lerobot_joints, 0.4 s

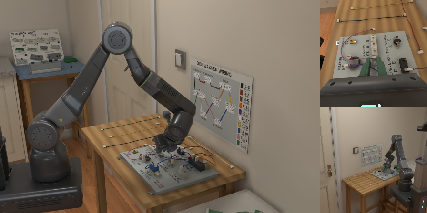R joints 9 47 85 40 75 45, 494 19 53, -18 66 -73, 96 26 0, 17. Torso joints 462. Base. Camera 215 -1306 723, 19 92 -34, 98 -21 -1
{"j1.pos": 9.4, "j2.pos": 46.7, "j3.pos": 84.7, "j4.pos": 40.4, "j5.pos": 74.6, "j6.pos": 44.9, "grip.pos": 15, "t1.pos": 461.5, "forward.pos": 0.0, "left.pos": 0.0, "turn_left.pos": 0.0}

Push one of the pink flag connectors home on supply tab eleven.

{"j1.pos": 9.2, "j2.pos": 46.6, "j3.pos": 84.9, "j4.pos": 40.1, "j5.pos": 74.3, "j6.pos": 45.3, "grip.pos": 29, "t1.pos": 461.5, "forward.pos": 0.0, "left.pos": -0.1, "turn_left.pos": 0.0}
